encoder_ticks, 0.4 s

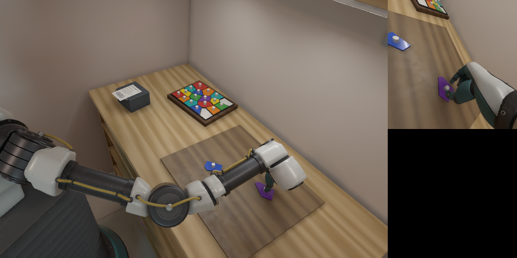R joints 41 66 53 77 -76 -44, 453 -693 49, 0 0 -100, 99 17 0, 10, tips 15 29 125, 15 65 126, 6 43 74, -10 40 66, -21 39 60. Torso joints 233. Base. Camera -132 -674 772, 67 31 -68, 45 -89 4
2513,2801,2653,2929,1178,1545,10,15,29,125,15,65,126,6,43,74,-10,40,66,-21,39,60,233,0,0,2048

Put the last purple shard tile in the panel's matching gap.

2517,2786,2629,2922,1189,1524,1,15,36,125,15,58,126,6,43,74,-10,40,65,-21,39,59,233,0,0,2048
